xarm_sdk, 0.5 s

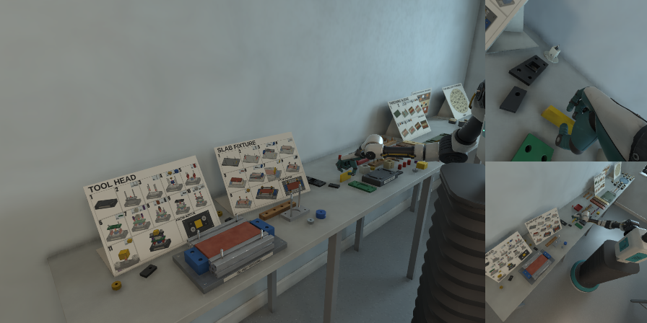R 462 -556 32, 9 -4 -99, 90 -43 10, 15, tips 17 26 107, 17 68 107, 6 44 74, -10 40 66, -22 39 59. Base. Camera 355 989 664, 38 -86 -35, -92 -39 -4
arm.set_servo_cartesian([461.5, -555.6, 32.4, 174.2, -0.1, 64.3])
arm.set_gripper_position(130)
arm.move_thumb(17.5, 26.0, 106.5)
arm.move_index(17.3, 67.7, 107.4)
arm.move_middle(5.9, 43.6, 74.1)
arm.move_ring(-9.7, 40.3, 65.9)
arm.move_little(-21.6, 39.5, 59.2)
base.move(0.0, 0.0, 0.0)

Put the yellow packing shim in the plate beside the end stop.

arm.set_servo_cartesian([461.5, -555.9, 31.4, 174.2, -0.1, 64.3])
arm.set_gripper_position(66)
arm.move_thumb(17.4, 31.0, 106.5)
arm.move_index(17.3, 62.7, 108.4)
arm.move_middle(6.2, 43.6, 74.9)
arm.move_ring(-9.8, 40.4, 66.1)
arm.move_little(-21.4, 39.3, 58.7)
